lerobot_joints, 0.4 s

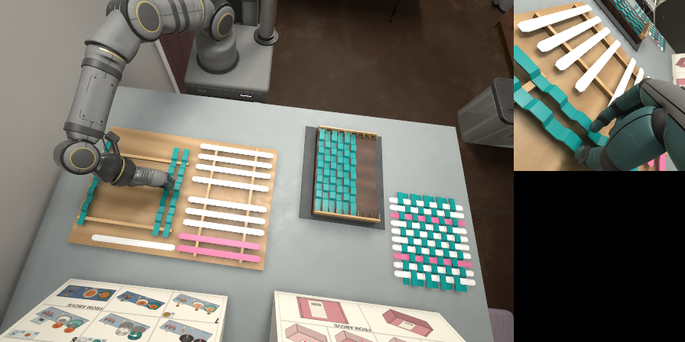R joints 36 54 34 57 10 82 -103, 550 -64 50, 0 0 -100, 3 100 0, 11, tips 13 23 104, 13 55 106, 5 37 62. Torso joints 476. Base. Camera 708 170 690, -33 1 -94, -10 99 5
{"j1.pos": 35.7, "j2.pos": 54.1, "j3.pos": 33.5, "j4.pos": 57.5, "j5.pos": 9.7, "j6.pos": 81.5, "j7.pos": -102.9, "grip.pos": 13, "thumb_x.pos": 12.7, "thumb_y.pos": 22.7, "thumb_z.pos": 104.4, "index_x.pos": 13.1, "index_y.pos": 55.3, "index_z.pos": 105.7, "middle_x.pos": 5.0, "middle_y.pos": 36.5, "middle_z.pos": 62.2, "t1.pos": 476.3, "forward.pos": 0.0, "left.pos": 0.0, "turn_left.pos": 0.0}

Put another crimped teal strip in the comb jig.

{"j1.pos": 36.2, "j2.pos": 55.4, "j3.pos": 33.2, "j4.pos": 59.2, "j5.pos": 9.5, "j6.pos": 78.8, "j7.pos": -104.5, "grip.pos": 13, "thumb_x.pos": 12.7, "thumb_y.pos": 23.0, "thumb_z.pos": 104.7, "index_x.pos": 13.0, "index_y.pos": 55.1, "index_z.pos": 105.7, "middle_x.pos": 5.0, "middle_y.pos": 36.6, "middle_z.pos": 62.3, "t1.pos": 476.3, "forward.pos": 0.1, "left.pos": -0.1, "turn_left.pos": 0.0}
